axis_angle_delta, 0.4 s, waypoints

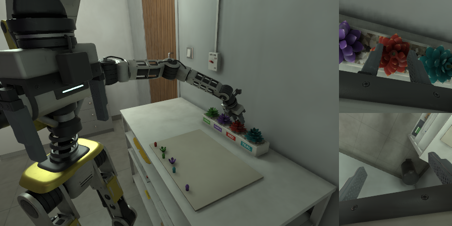R 349 -203 450, 0 0 -100, 0 100 0, 110. L 571 582 124, 35 42 -84, 76 -64 0, 43. Base. Camera 583 -373 583, -37 83 -41, 92 38 -5

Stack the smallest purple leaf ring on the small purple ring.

right position: 0.0 0.0 0.0
left position: -3.7 -4.5 1.5; rotation: -0.06 -0.07 1.00 0.5
base: 0.0 0.0 0.0
